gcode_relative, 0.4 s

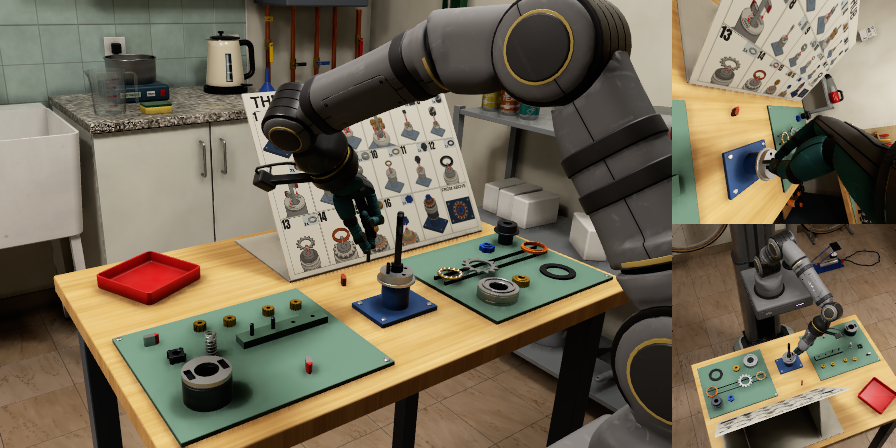R 503 -20 97, -30 -15 -94, 46 -89 0, 0, tips 13 32 104, 13 48 105, 5 37 60. Base. Camera -116 465 422, 77 -54 -36, -56 -83 3

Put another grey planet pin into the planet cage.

G91 G1 X0.2 Y-23.2 Z-12.1 A-0.3 B-0.1 C-3.1 S0.3
